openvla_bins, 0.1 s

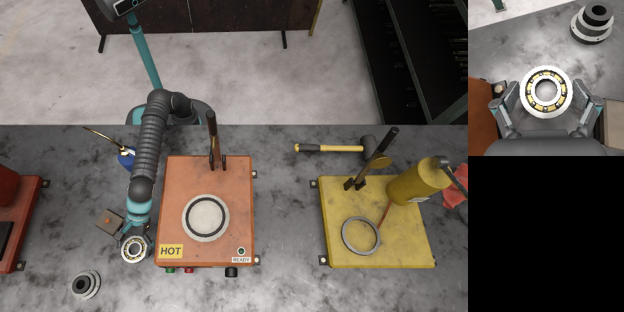R -337 320 928, -21 92 32, -95 -27 14, 91. Camera 994, 0 -42 -91

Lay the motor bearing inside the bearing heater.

129 125 124 128 128 128 216
